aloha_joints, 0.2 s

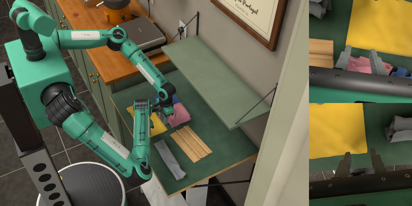R joints 33 37 -64 113 43 -90 62, 449 -144 51, 7 4 -100, 4 -100 -4, 41. L joints 80 -8 -119 61 102 -65 -110, 558 -123 62, -14 2 -99, -4 100 3, 40. Torso joints 763. Base. Camera 25 -1251 1504, 28 63 -72, 89 -45 -5
[1.402, -0.147, -2.079, 1.066, 1.788, -1.136, -1.922, 0.36, 0.573, 0.648, -1.118, 1.977, 0.746, -1.569, 1.079, 0.37, 0.763, 0.000, 0.000, 0.000]

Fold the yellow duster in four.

[1.345, -0.231, -2.072, 0.938, 1.785, -1.175, -1.983, 0.36, 0.564, 0.642, -1.098, 1.950, 0.767, -1.554, 1.096, 0.37, 0.764, 0.000, 0.000, 0.000]
